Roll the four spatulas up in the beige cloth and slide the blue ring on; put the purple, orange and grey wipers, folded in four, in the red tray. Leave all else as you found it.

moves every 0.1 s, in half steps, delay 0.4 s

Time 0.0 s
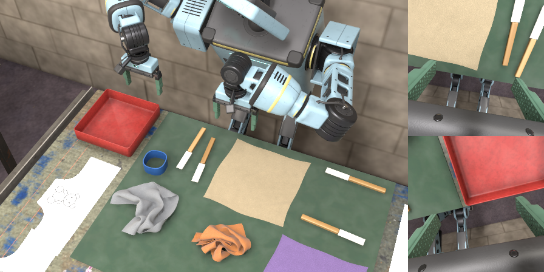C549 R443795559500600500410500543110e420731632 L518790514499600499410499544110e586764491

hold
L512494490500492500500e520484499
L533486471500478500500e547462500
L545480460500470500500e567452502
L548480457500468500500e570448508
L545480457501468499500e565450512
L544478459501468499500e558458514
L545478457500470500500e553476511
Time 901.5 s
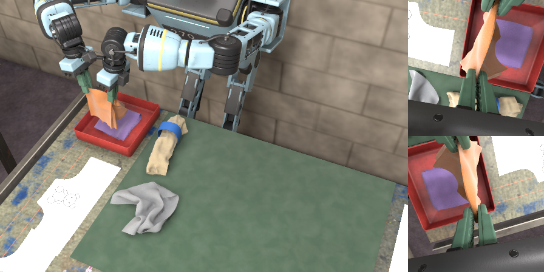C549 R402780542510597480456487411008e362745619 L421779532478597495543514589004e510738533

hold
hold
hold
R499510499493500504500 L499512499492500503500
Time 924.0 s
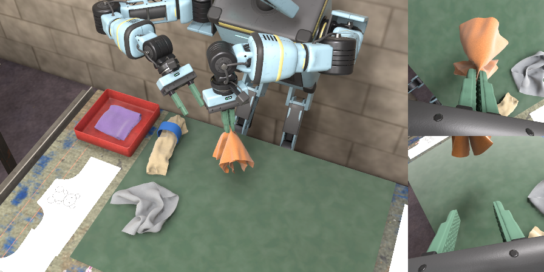C549 R488779517550557434420500440050e412760612 L512759480508597477405500468003e583719507

hold
hold
hold
hold
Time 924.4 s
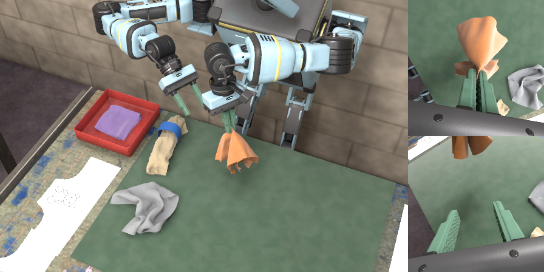C549 R489779516548557434419500441050e412760611 L513759480512597479413500451003e581719507

hold
hold
hold
hold
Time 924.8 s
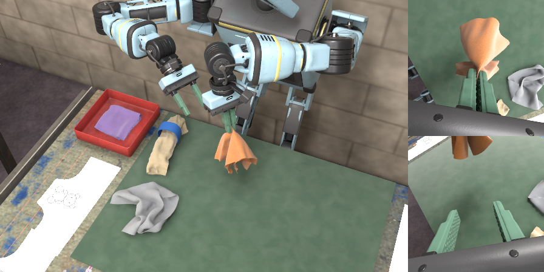C549 R489779516548557433419500441050e412760611 L513759480512597479413500451003e581719507

hold
hold
hold
hold
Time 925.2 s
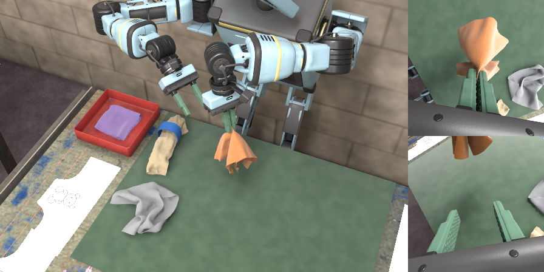C549 R489779516548557433419500441050e412760611 L513759480512597479413500451003e581719507

hold
R501500499500500500503 L500500500500498500500
R511498491499508499500 L500500500500488500500
R521496481496514499500 L500502500500478500500
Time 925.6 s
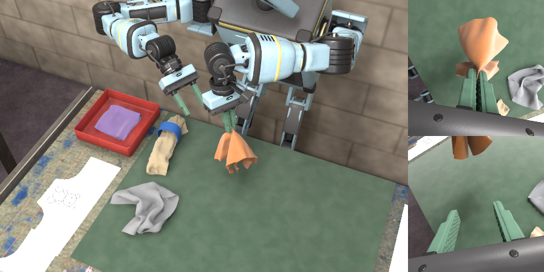C549 R489779516548557433419500441050e412760611 L513759480512597479413500451003e581719507

R525496477496516499500 L501502499500474500500
R525494477494518497500 L501500499500474500500
R525494477494518497500 L500498500500476500500
R525494477494518497503 L499500501499474501500
R525494477493518499500 L500500500499474501500
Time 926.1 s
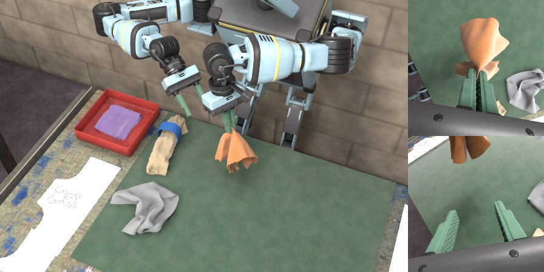C549 R492778514545556430416499446053e413760607 L513759480514597480417500444003e580720508

R525494477493518499500 L500500500500474500500e486496509
R525494477494516497500 L500500500499474499500
R523494478494516497503e521504457 L499498501499474499500
R523494478494518497500e527500454 L500498500500474500500
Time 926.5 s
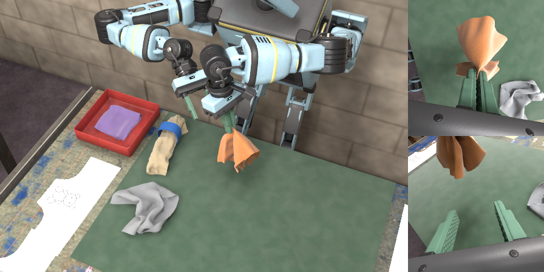C549 R496777509537552423410499456053e416761598 L513759480517597483428500431003e577720508

R525494479494518497500e532502451 L500502500500476500500
R525496479494518497500e530504454 L500502500500474500500
R522496479494516497500 L500500500500476500500
R512496487496510499500 L500498500500486500500
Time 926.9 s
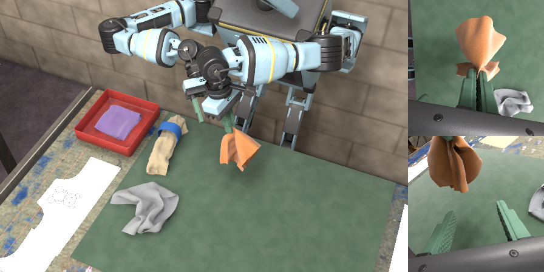C549 R502776504526547416405499470059e421762588 L513759480520597486445500416003e574720510

hold
L499500501
hold
hold
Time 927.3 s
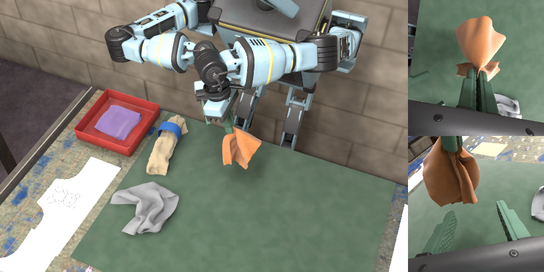C549 R507775499517543411402500482059e428763577 L513759480522597490461500408003e572721511

hold
hold
hold
hold
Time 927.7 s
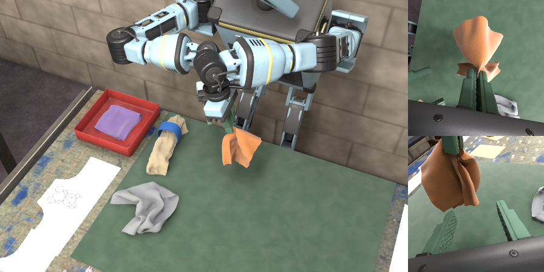C549 R508774498514542410401500485059e429763576 L513759480523597491464500407003e572721511

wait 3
R505504491
R511508483500500500496
R512510478
R511510480500500500497
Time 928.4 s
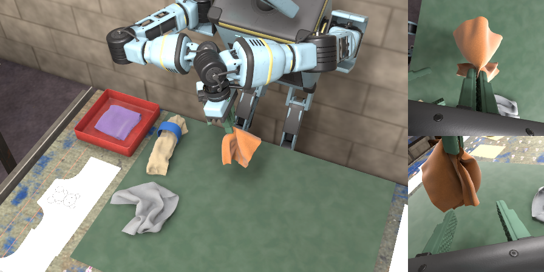C549 R508774498514542410401500484059e429763576 L513759480523597491464500407003e572721511

R511510483
R512510481
R508510477
R505512477
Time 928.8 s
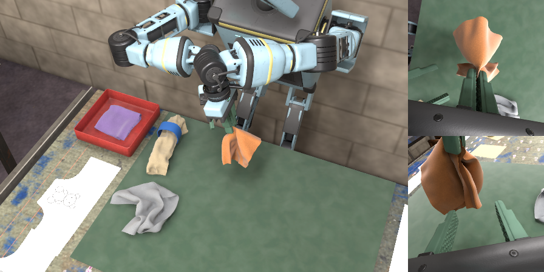C549 R510776495514542410401500484055e431764574 L513759480523597491464500407003e572721511

R504512479
R503510476
R503510476
R504512479
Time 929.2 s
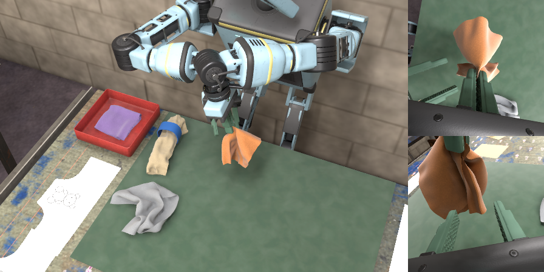C549 R512778491514542410401500485052e434766571 L513759480523597491464500407003e572721511

R502506489e504496496
hold
hold
R500502500500500500492
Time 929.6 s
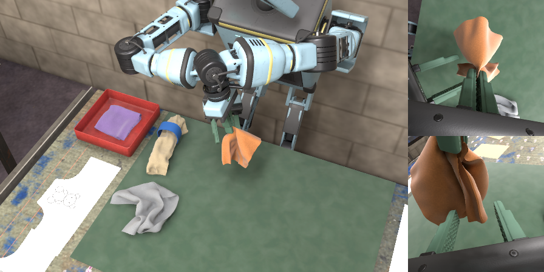C549 R513781485514542410401500485052e436768569 L513759480523597491464500407003e572721511

hold
hold
hold
R500500500500500500491
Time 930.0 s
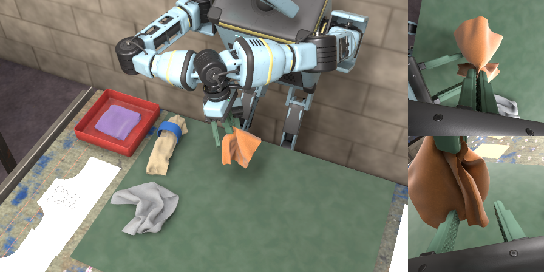C549 R513781484514542410401500484052e437767568 L513759480523597491464500407003e572721511

hold
R500500500500500500491
hold
R500500500500500500490
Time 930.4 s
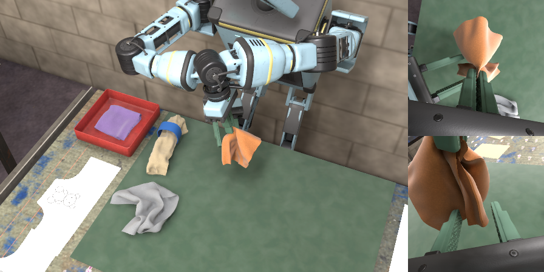C549 R513781484514542410401500484044e437767568 L513759480523597491464500407003e572721511

R500500500500500500490
hold
hold
R500500500500500500492
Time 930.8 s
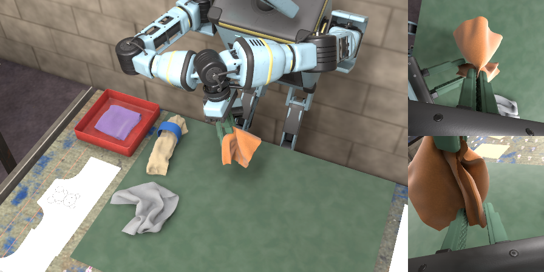C549 R513781484514542410401500485026e437767568 L513759480523597491464500407003e572721511

R500500500500500500492
hold
hold
hold
hold
